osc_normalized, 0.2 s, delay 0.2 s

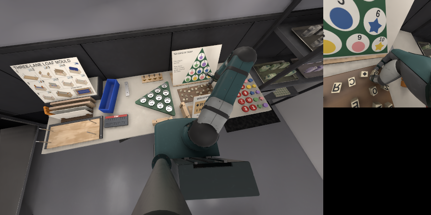R 560 -299 26, -15 21 -97, 74 -62 -25, 7, tips 15 30 124, 16 60 125, 6 44 74. Base. Head -3 68. Camera -4 171 893, 37 -2 -93, -5 -100 0

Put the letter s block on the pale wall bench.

[-0.010, 0.047, 0.133, 0.000, 0.000, 0.000, 1.00, 0.000, 0.000, 0.000, 0.000, 0.000, 0.000, 0.000, 0.001, -0.016, 0.000, 0.000, 0.000, 0.000, 0.000]
